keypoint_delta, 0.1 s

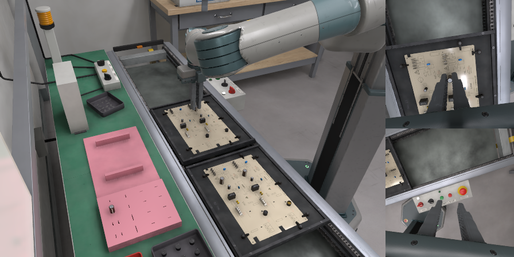R 53 376 1292, 0 100 0, 4 0 100, 36. L 18 638 955, 0 100 1, 91 0 42, 11. Base. Camera 662, 1 62 79, 100 -1 0

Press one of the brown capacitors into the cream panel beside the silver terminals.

R500500500 L500507500496500497504500501 B500500500
